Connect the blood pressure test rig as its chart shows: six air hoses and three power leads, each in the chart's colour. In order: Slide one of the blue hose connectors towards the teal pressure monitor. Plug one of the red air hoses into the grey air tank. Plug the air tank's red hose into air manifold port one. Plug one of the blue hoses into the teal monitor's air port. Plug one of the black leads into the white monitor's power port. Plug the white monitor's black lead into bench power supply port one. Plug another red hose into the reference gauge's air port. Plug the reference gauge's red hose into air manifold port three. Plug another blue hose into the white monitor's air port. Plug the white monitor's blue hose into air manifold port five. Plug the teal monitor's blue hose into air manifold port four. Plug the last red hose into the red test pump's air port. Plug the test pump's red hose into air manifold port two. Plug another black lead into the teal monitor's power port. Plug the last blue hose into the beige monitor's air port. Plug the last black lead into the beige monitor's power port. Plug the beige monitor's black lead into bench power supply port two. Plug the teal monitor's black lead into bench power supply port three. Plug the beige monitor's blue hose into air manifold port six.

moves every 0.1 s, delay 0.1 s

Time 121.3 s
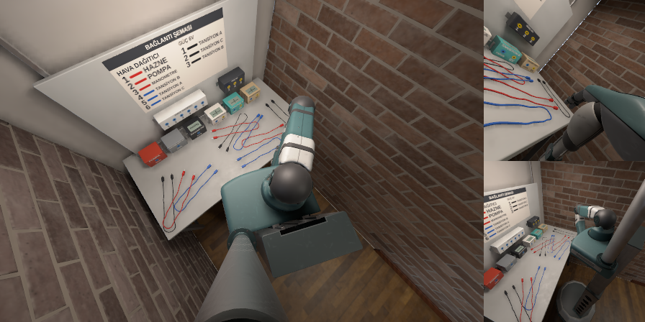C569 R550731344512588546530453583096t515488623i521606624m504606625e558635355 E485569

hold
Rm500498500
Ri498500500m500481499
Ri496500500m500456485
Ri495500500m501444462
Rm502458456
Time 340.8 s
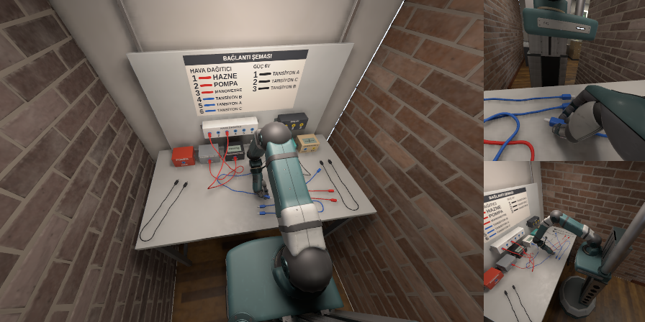C550 R532700355551582474454501411002t517535624i516559625m507545562e525587343 E493550

R502463505504507493500
R503454506506511490500t500510497
R504449507508516486500t500513496i502487495
R505446506509521483500t500516495i502484494
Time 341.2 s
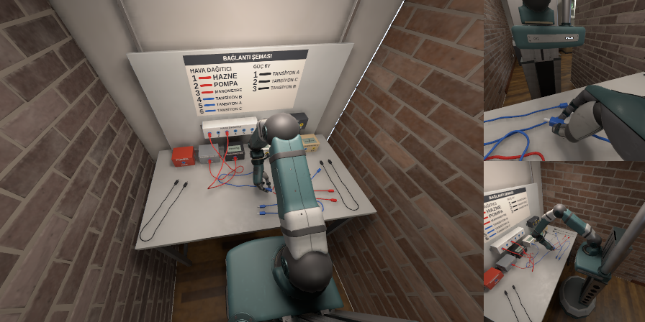C550 R533681357558577473442516420002t517535624i516559625m507545562e527574336 E493550

R506445505511525481500t501518493i503482492
R506446503512528479500t502521492i504480492
R505448502512530479500t502523490i504478490
R504451501512531480500t502524490i504477489
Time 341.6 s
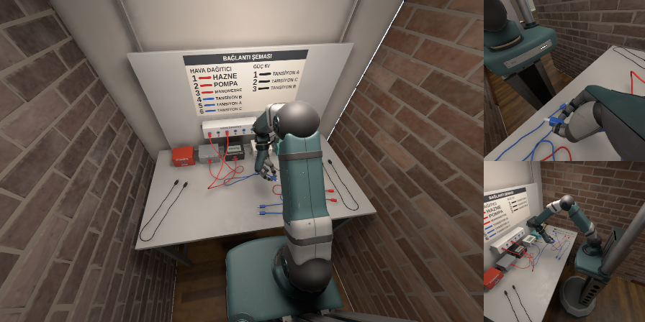C550 R536658358566564460425548454001t517536624i519559625m507545562e531560325 E493550

R503454499512532481500t502523490i501476489
R502457498511533481500
R501460498511534482500
R501462498511534484500
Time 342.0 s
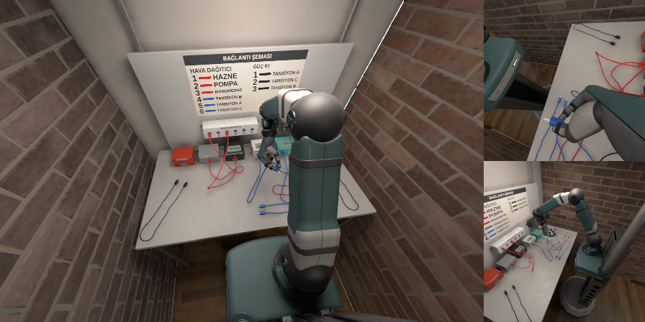C550 R536639357557555439431572501001t517536624i516559625m507545562e535550312 E493550

R500463498511535485500t501520492i503479491
R500464497511536486500t501518493i503481492
R499466497511536487500t500511497i502489496
R499468497510536488500
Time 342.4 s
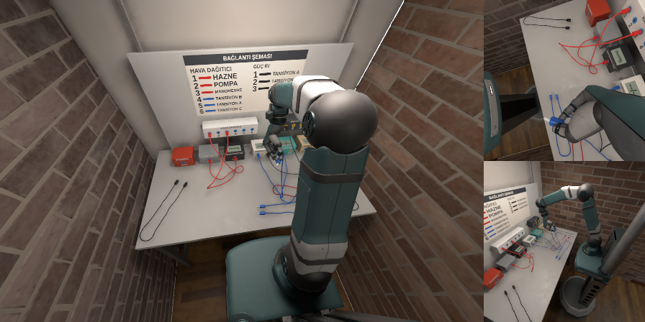C550 R535623355532557425459580544001t517535624i516559625m507545562e537543299 E493550

R497476501510536489500t500510497i501489496
R494487506511537490500
R489504514511537492500t501512496i502488496
R485521522511537493500t501514495i502486495
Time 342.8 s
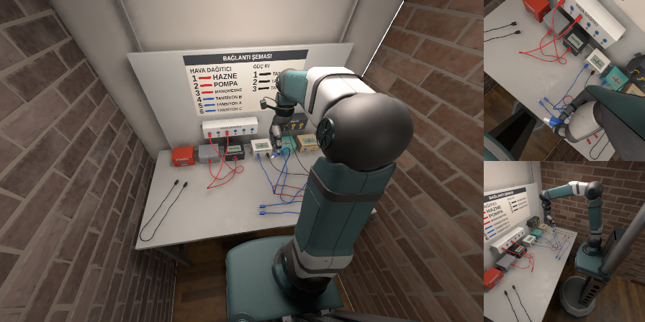C550 R532618358499567426502574567002t517535624i516559625m507545562e538540291 E493550

R483532529512537495500t502517494i503483494
R482535531512538496500t502519493i504481492
R482533530512538498500t502521492i504479491
R482531531512538500500t502523490i504476489
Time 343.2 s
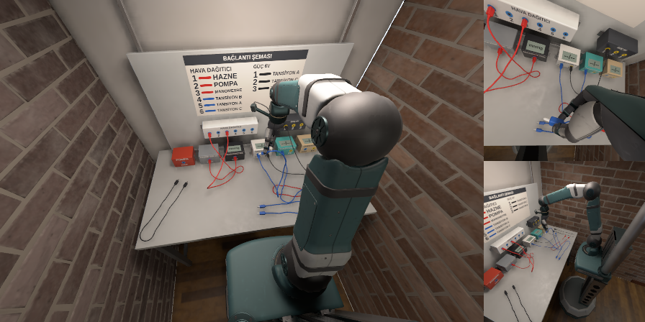C550 R523632371467578447544562565001t518535624i519559625m507545562e536541295 E493550

R484530531512538502500
R484528532512538504500
R485526532512538506500
R486523532512538508500
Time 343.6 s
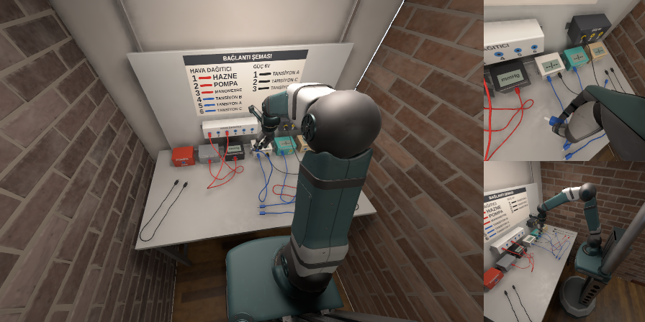C550 R515644387444582486572556541001t518536624i516558625m507545562e534544301 E493550

R487522534511537510500
R488521538511536511500
R488519543510533512500
R488517548508529511500
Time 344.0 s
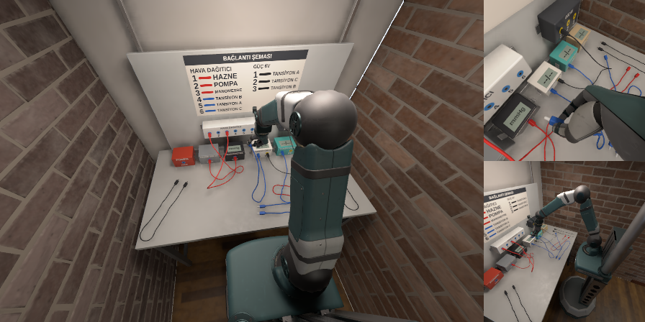C550 R509652404436571530576564510001t518536624i516558625m507545562e532548309 E493550

R490514547505521509500
R493511541503511505500
R495508531502505502500
R497505520
